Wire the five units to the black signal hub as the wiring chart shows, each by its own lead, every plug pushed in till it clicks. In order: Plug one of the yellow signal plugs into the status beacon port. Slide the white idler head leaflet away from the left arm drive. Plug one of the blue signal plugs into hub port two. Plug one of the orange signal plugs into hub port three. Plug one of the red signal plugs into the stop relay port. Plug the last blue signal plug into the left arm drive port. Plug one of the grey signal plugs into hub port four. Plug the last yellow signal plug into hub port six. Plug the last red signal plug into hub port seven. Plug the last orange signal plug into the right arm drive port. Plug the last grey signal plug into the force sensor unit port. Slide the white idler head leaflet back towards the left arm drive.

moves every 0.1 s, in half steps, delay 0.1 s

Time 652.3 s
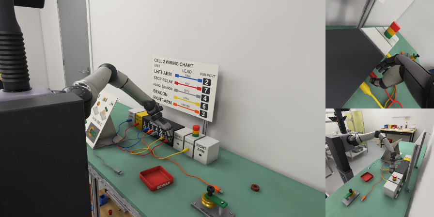C519 R513631514511599511576499435026t512520604i518559605m503559605r489559602e439544489

R500442459503510495500
R504458434506518491500
R509474409508526488500
R512486390510534486500
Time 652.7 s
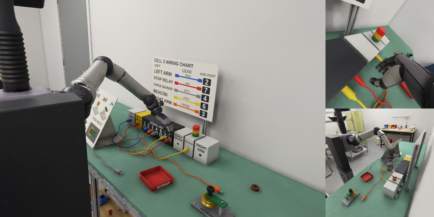C519 R514624504517598513569498428027t512520604i518559605m503559605r489559602e435537488

R514492379512536486500
R515496373514536485500
R515498373515536485500
R514498381515534485500
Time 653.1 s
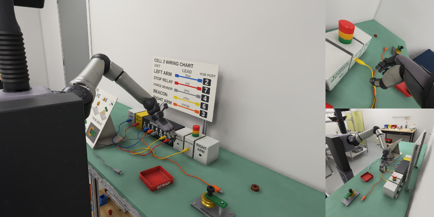C519 R517623482528595516552499415027t512520604i518559605m503559605r489559602e434535487

R511498396514530487500
R508498421510522490500
R504498446507516493500
R501498473
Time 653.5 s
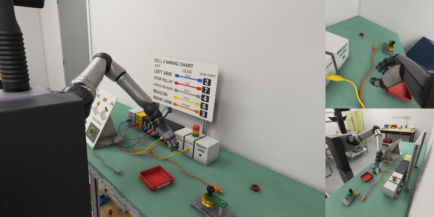C519 R520622468537591518539502408027t512520604i518559605m503559605r489559602e436534487

R500498488
hold
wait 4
R500500500
hold
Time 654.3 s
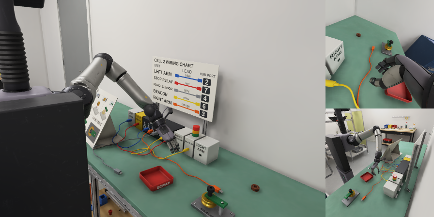C519 R520622466538591518537502407027t512520604i518559605m503559605r489559602e437534487

hold
R498498500
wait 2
B499499500
B490496503
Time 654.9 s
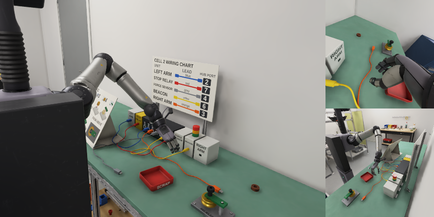C519 R520623466538591518537502407027t512520604i518559605m503559605r489559602e437534487

B476490508
B463485512
B458483513
B462484512
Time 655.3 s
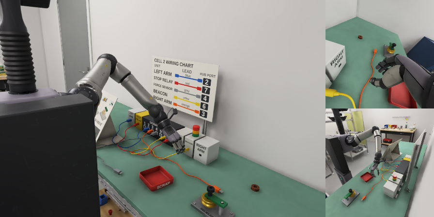C519 R530623462537591519540503408027t512520604i518559605m503559605r489559602e447534480

B475489508
B490496503
hold
hold
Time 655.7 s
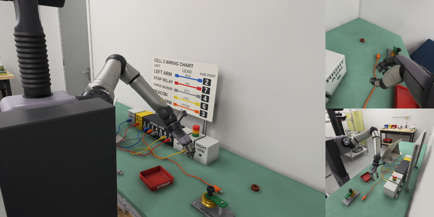C519 R536623460537591519541503409027t512520604i518559605m503559605r489559602e451534477

hold
hold
hold
hold
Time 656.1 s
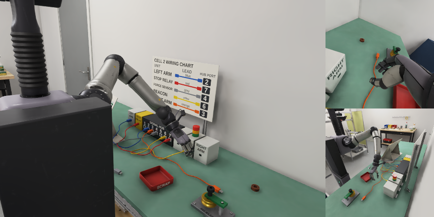C519 R535623460537591519541503409027t512520604i518559605m503559605r489559602e451534477

hold
R501498496502504500500
R507500493504510501500
R512504488507520503500
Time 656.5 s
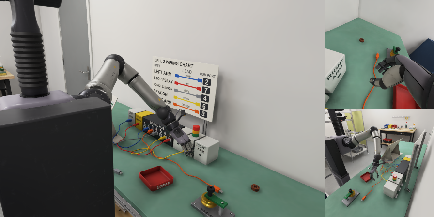C519 R536623460538591519539503408027t512520604i518559605m503559605r489559602e452534477

R515504485509528504500
R521506482511534506500
R523506479513538506500
R524506477513540506500
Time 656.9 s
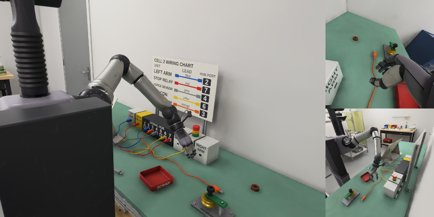C519 R539624457538591518523509403027t512520604i518559605m503559605r489559602e457534477

R524506477515540505500
R524506477513540506500
R524506475513540506500
R525504473510540508500
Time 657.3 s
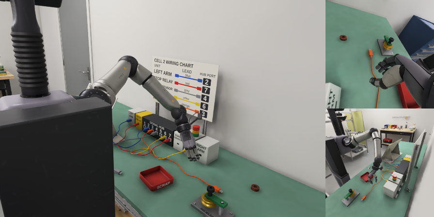C519 R543625453539591516498518402027t512520604i518559605m503559605r489559602e466535475

R523504471508540511500
R522504467503538514500
R522504463499538514500
R521504461495536515500
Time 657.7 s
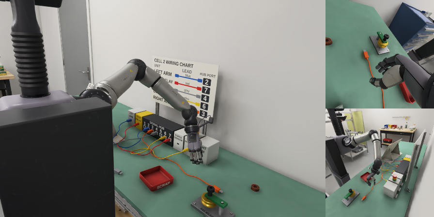C519 R548626447535593509470520407027t512520604i518559605m503559605r489559602e477539471

R521502461493536516500
R521504461493538516500
R521504459493538516500
R521504459490538514500
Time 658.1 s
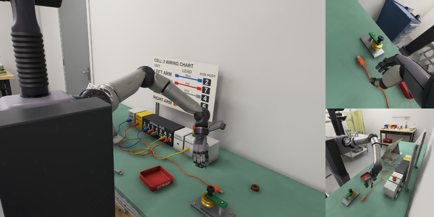C519 R551627441528596499451513414027t512520604i518559605m503559605r489559602e484544469

R521504459490538512500
R520502464490536510500
R516504466491532508500
R512502475493524505500
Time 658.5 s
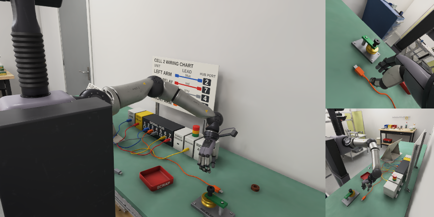C519 R555628433518597487430503429027t512520604i518559605m503559605r489559602e495554462

R509502482494516503500
R504498491496508503500
R499498496
hold
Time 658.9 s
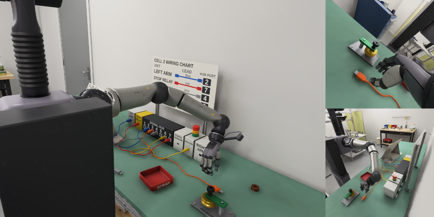C519 R557629431515597483425500434027t512520604i518559605m503559605r489559602e498558459

hold
hold
R501510496
R506524491
R514542485502502498500
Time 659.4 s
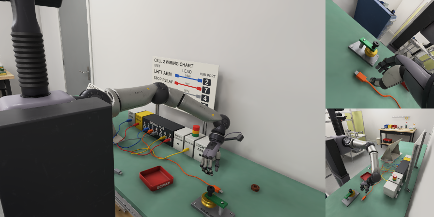C519 R557630430515597483425499434027t512520604i518559605m503559605r489559602e499559458

R517554483502504498500
R513556483
R508552488
R503542493
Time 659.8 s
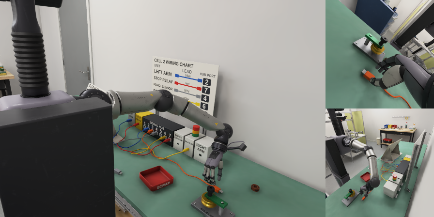C519 R560640427515597483424500435027t512520604i518559605m503559605r489559602e503566452

R500534498
R498526500
R498518500
hold
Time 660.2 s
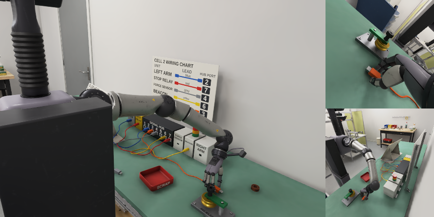C519 R561646427515597483424500435026t512520604i518559605m503559605r489559602e505569449

hold
hold
Rt500505500i500495500m500495500r500496500
hold
Ri500494500r500496500
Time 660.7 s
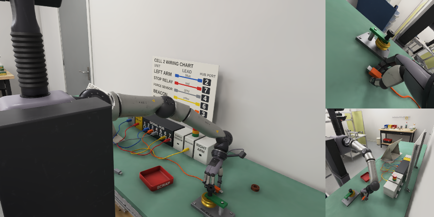C519 R560646427515597483424500435023t513522604i518556606m504557605r489557602e505569449

Rt500504500i500494500m500495500r500496500
Rt500504500i500494500m500495500r500496500
Rt500502500i500499500m500495500r500496500
R498500502t500499500m500495500r500495500
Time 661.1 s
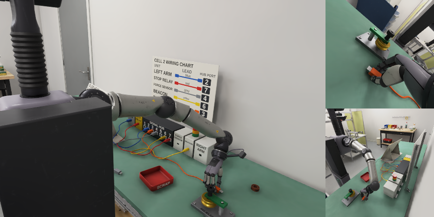C519 R560646427515597483424500435015t513525605i518552606m504553605r489553602e505569449

Rt500505498i500495498m500499499r500493500
R498500502t501512496i499491497m500498498
Rt502519494i499488496m500497498
hold
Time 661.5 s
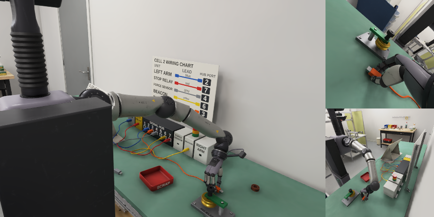C519 R561646427515597483424500435014t513525604i518551605m504552605r489547602e505569449

Rm500496499r501498499
hold
Ri500488496
hold
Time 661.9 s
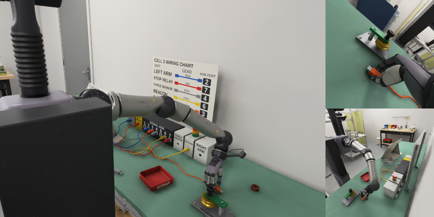C519 R560646427515597483424501435012t513526604i517551606m503551605r490546602e505569449

hold
R498488500t501512496i499491497m500497499r500499500
R498474500
R496452501
R496436499
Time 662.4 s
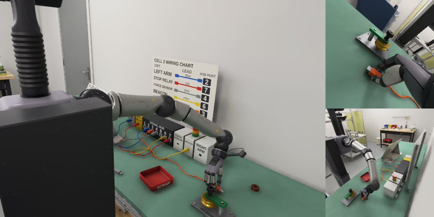C519 R561644427515597483424501435013t513526604i518551606m503551605r490546602e504568450

R492428501502494498500
R489432504503488495500
R483444509506480491500
R480456512508472488500
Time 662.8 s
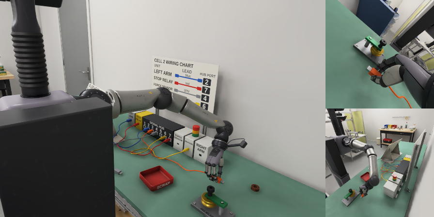C519 R560633427517597485426502433013t513526604i518551606m503551605r490546602e501561456

R476466515510468486500
R474470515509464484500
R472474515509464482500
R472474515506464480500
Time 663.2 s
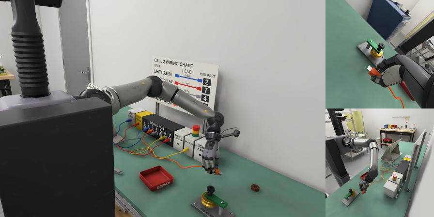C519 R557626430528596496442513419013t513526604i518551606m503551605r490546602e488549467

R472476515505464481500
R475478517501462482500e445452521
R479484516497462484500e452460515
R483490517492462489500e460474514
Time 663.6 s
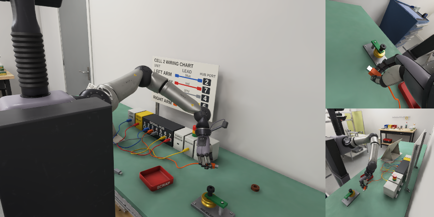C519 R553622434539592506464521409013t513526604i518551606m503551605r490546602e478541471

R485494515489462494500t501513496i499490497r500498499e464484513
R485496517485460495500e466496515
R485498517485460497500
R487498517485460495500r500499500
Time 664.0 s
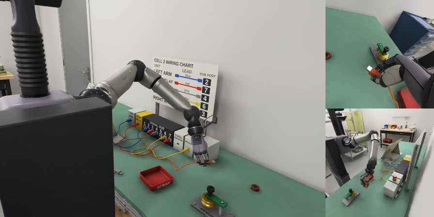C519 R551621436541591509485517403012t513526604i517551606m503551605r490546602e473539473

R486498515485460495500
R486500515483460495500
R486500515483458497500
R487500517483458497500
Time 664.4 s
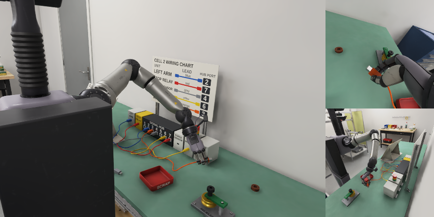C519 R549621439541591511510507401012t513526604i517551606m503551605r489546602e467538475

R486498515485460497500
R486498515485460495500
R486500515487462494500
R488500512487466496500
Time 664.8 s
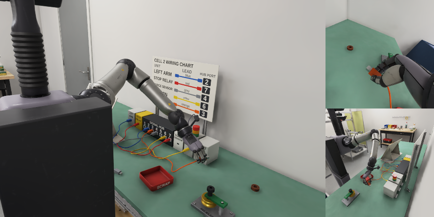C519 R546621443540591512538496408012t513526604i517551606m503551605r489546602e461539477

R492498510489474496500
R493498505493482497500
hold
hold
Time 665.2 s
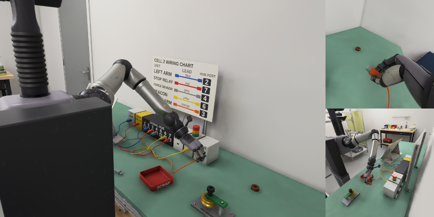C519 R545622445540591513551489415012t513526604i517551606m503551605r489546602e459539478

hold
R499500518499494504500
R500504543498488509500
R499508571497480515500
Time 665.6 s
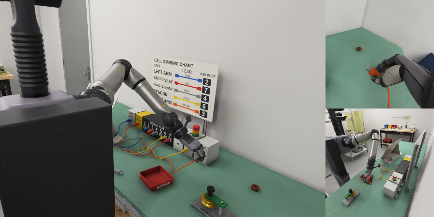C519 R545622446539591514554490416012t513526604i517551606m503551605r489546602e458539478

R497512592495476519500
R498516600498474521500t500513497r500498499
R500520596500474520500
R501530569501482514500
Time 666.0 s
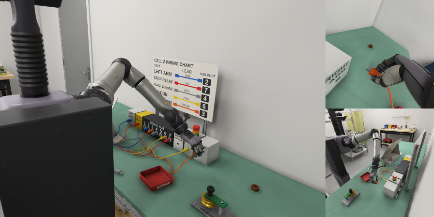C519 R545625462526595516566495425013t513526605i517550606m503551605r489546602e459537477

R502540544500488508500t500513496
R504548522t501514496i500490497m500496499
R504550511500498502500
R503540506
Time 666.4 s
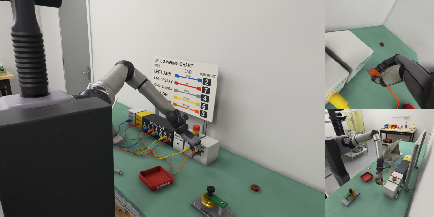C519 R545631470520596517571498430013t513526605i517550606m503551605r489545602e461541478

R502530502
hold
R500506498
hold
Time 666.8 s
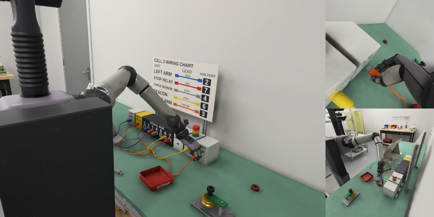C519 R546637471519597518571498430012t513525605i518550606m503551605r489545602e463546479

hold
hold
R500498500500502500500
R502498502496506503500
R507498503497508505500
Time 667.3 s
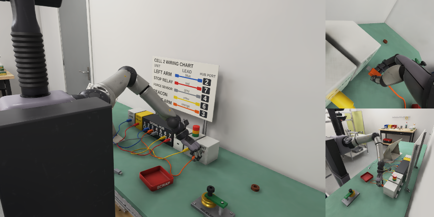C519 R546637471519597517570498429012t513525605i518550606m503551605r489545602e464546479

R507498505
R507498503
R505498503
R505498503
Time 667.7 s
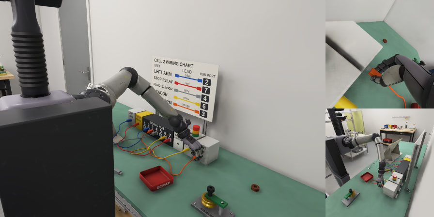C519 R547638472518597516569499427012t513525605i518550606m503551605r489545602e465547479

R503498504
R503498504
R503498504
R505498503
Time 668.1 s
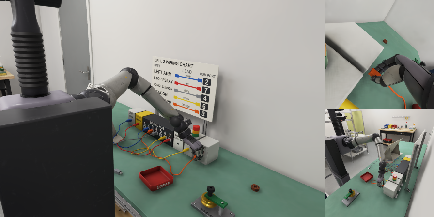C519 R548637473518597516569499427012t513525605i518550606m503551605r489546602e465548479

R505498505
R505500505t502517495i499489496m500496498
R505500507t502518494i499488496m500495498
R500498500t503520493i499487495
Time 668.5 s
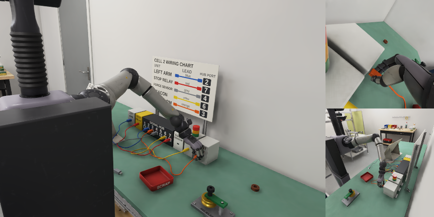C519 R549638473518597515568499427012t511525605i517549606m503551605r489546602e466548478

R498498498
hold
hold
hold
